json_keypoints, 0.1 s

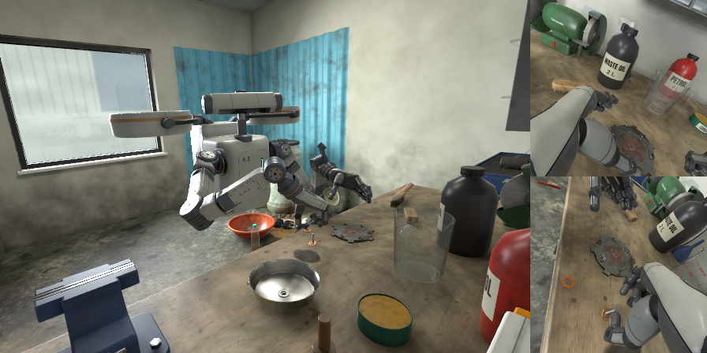R 484 -74 44, 2 3 -100, 49 87 4, 17, tips 17 24 106, 17 69 108, 6 43 74, -10 40 66, -21 39 59. L 477 115 99, 54 -68 -50, -81 -58 -8, 96, tips 15 12 123, 21 -106 124, 4 -106 125, -13 -107 122, -28 -104 102. Camera 972 -635 393, -76 61 -24, 63 77 -4
{"right": {"points": [482.1, -77.7, 163.9, 475.4, -90.3, 43.3, 493.5, -58.1, 44.6], "thumb": [17.3, 24.5, 106.3], "index": [16.9, 69.4, 108.1], "middle": [5.8, 43.4, 74.2], "ring": [-10.2, 40.1, 65.8], "little": [-21.1, 39.3, 59.5]}, "left": {"points": [412.1, 196.5, 159.2, 429.7, 81.4, 94.4, 523.6, 148.7, 104.1], "thumb": [15.0, 12.0, 123.1], "index": [21.1, -105.6, 124.2], "middle": [4.0, -106.2, 125.3], "ring": [-12.6, -106.9, 121.5], "little": [-28.2, -104.4, 102.2]}}

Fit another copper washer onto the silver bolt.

{"right": {"points": [453.3, -54.6, 169.9, 447.6, -67.4, 49.3, 463.2, -34.4, 50.6], "middle": [5.7, 43.5, 74.3], "ring": [-10.2, 40.0, 65.8], "little": [-21.6, 39.3, 59.3]}, "left": {"points": [412.0, 196.6, 159.2, 429.6, 81.5, 94.4, 523.6, 148.8, 104.1]}}
